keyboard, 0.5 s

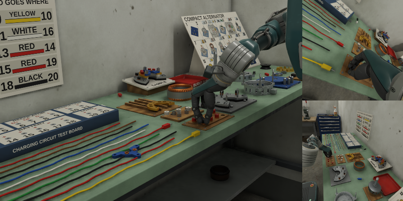R 147 351 1042, 0 100 0, -68 0 73, 5, tips 15 37 125, 24 55 126, 6 58 126, -10 40 63, -21 39 57. Base. Camera 368, -1 27 96, 100 4 0

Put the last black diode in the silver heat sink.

> r14 x5 thumb 0 -1 0 ring 0 1 -3 little -1 1 -2
